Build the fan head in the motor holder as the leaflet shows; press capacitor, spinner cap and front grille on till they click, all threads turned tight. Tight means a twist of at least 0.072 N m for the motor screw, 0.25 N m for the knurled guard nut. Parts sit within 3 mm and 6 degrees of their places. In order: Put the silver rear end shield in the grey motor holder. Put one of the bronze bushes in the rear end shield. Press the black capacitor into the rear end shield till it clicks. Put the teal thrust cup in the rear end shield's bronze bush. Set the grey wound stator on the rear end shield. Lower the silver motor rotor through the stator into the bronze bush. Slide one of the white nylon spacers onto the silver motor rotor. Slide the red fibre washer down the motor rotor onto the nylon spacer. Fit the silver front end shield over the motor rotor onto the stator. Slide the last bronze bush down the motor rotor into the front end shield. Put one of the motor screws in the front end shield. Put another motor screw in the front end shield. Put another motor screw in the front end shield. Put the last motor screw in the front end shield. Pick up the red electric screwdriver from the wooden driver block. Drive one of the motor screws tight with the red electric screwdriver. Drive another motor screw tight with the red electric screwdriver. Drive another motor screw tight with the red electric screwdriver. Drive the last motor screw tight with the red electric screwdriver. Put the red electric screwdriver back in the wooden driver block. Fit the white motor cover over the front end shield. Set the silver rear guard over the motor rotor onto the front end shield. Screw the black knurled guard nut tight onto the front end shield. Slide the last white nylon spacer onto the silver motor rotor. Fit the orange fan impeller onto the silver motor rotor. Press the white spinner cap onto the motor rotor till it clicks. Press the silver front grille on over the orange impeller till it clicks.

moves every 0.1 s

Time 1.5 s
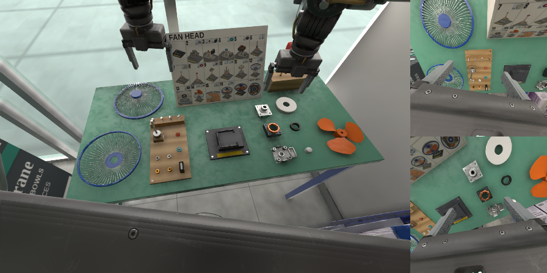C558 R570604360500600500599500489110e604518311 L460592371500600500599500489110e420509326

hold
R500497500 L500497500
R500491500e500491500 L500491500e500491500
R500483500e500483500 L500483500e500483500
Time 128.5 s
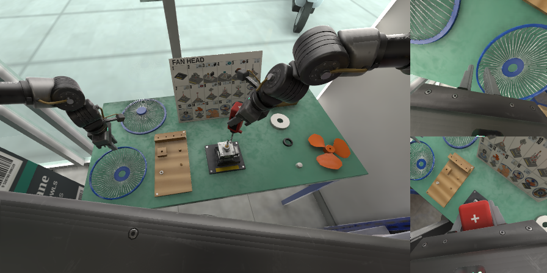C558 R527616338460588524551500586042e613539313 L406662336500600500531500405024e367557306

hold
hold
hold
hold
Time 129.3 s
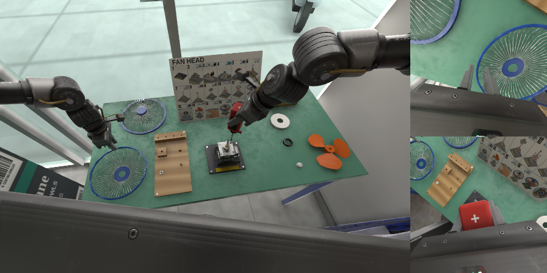C558 R527617338460588524551500586042e613539313 L406662336500600500531500405024e367557305

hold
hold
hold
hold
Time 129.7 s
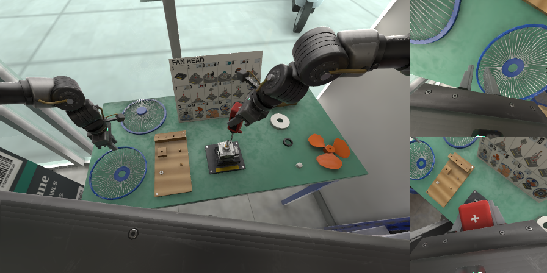C558 R527617338460588524550500586042e613539313 L406662336500600500531500405024e367557305

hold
R501505500
hold
hold
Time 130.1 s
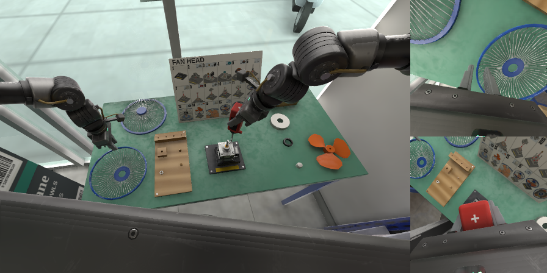C558 R527617338460589523549500587042e613539313 L406662336500600500531500405024e367557305

R501505501500503501500
hold
R501504501500501501500
R500502501500498501500
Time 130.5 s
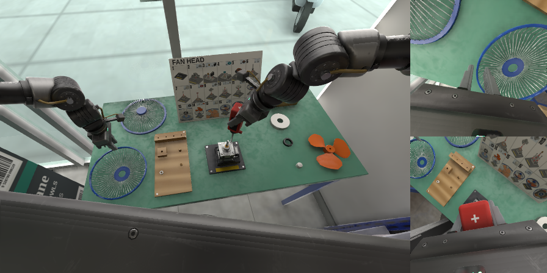C558 R527617338459588523549500587042e614539313 L406662336500600500531500405024e367557305

R500499500500497501500
R500496500500497500500
R500493500500500500500
R500489500501505500500
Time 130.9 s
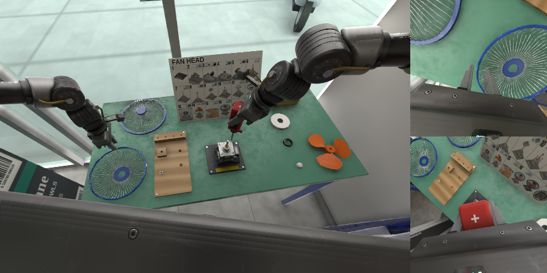C558 R527616338459588522547500588042e614538312 L406662336500600500531500405024e367557305

R500490500501506500500
R500494500
hold
hold
